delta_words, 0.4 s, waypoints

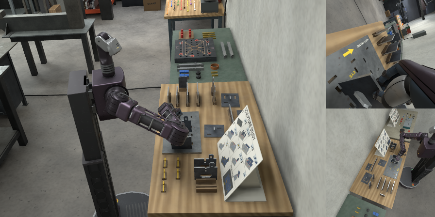R 7 1131 1539, 42 91 4, 4 -6 100, 0, tips 12 33 103, 20 45 105, 5 45 105, -8 33 51, -17 32 46. Base. Camera 1246, -4 56 83, 100 7 0

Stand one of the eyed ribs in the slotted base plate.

R left 1 down 6 near 1 tipaway 1 ccw 1 tipleft 3t507539472i493478488m498479485r500500500l501500500
